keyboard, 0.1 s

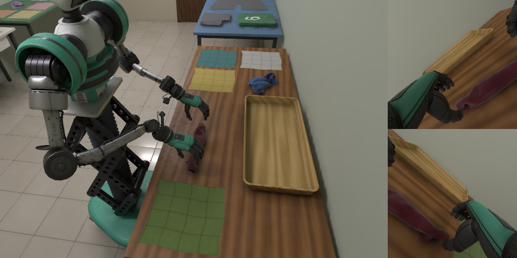R -39 808 755, 22 98 -1, 97 -22 -8, 62, tips 15 8 125, 21 85 125, 4 85 125, -13 86 121, -27 88 109. L -8 807 999, 21 98 -4, -95 21 21, 62, tips 14 -8 124, 21 -85 126, 4 -85 125, -13 -86 122, -27 -88 109. Base. Camera 1680, -2 66 75, 100 3 0

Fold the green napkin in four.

R> r1 L> r1
